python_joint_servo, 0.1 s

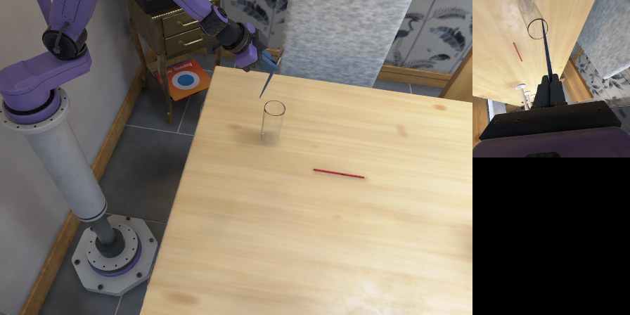R joints -52 50 24 111 77 19 -75, 568 192 1053, 62 34 -71, -22 94 25, 7. Camera 576 -567 1670, -6 59 -80, 99 16 4
arm.servo_j([-0.910, 0.871, 0.415, 1.929, 1.352, 0.326, -1.308])
arm.gripper.move(0.007)

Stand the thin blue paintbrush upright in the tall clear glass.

arm.servo_j([-0.918, 0.810, 0.476, 1.833, 1.320, 0.268, -1.461])
arm.gripper.move(0.000)
